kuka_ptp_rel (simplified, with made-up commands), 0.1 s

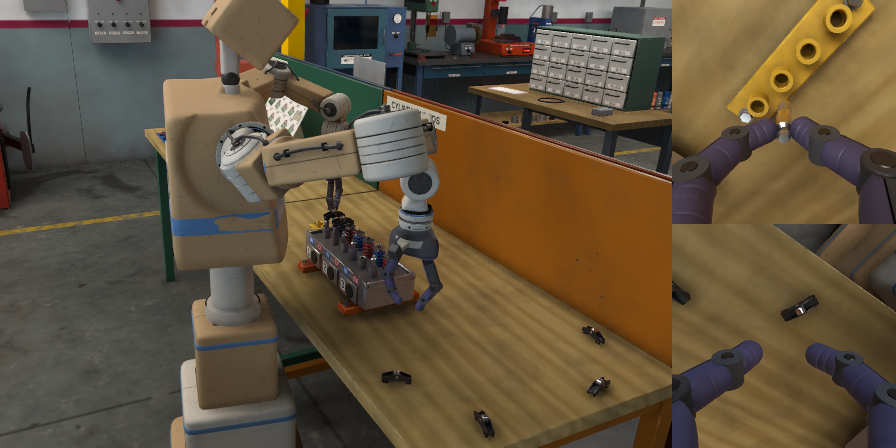R joints 126 58 -121 132 -78 14 30, 291 -348 203, 0 0 -100, -65 76 0, 28, tips 0 -22 146, 0 22 146. L joints 104 60 -121 101 -69 3 5, 358 428 100, 0 0 -100, 57 82 0, 7, tips 0 12 146, 0 -11 146. Torso joints 595. Base. Camera -115 -1287 750, 25 90 -37, 97 -26 3

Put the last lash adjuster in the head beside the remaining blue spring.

R: GRIP(27.4)
L: PTP_REL {A1 2.19, A2 -1.58, A3 1.03, A4 3.06, A5 -1.87, A6 1.37, A7 4.45}
L: GRIP(0.0)
